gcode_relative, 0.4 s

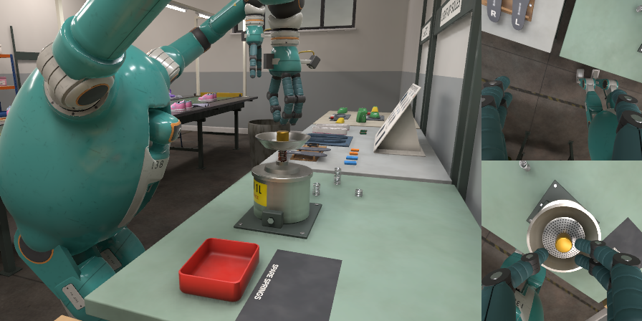R 446 -72 233, -1 0 -100, 47 -88 -1, 34, tips 0 -26 146, 12 25 147, -12 25 147. L 354 361 322, 0 0 -100, 0 -100 0, 126, tips 0 75 145, 12 -74 147, -12 -74 147. Base. Camera 440 -880 333, -10 97 -24, 99 11 -1

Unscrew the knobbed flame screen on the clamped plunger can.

T1 G91 G1 X-0.1 Y-0.2 Z-29.4 A-0.5 B0.0 C0.0 S34.2
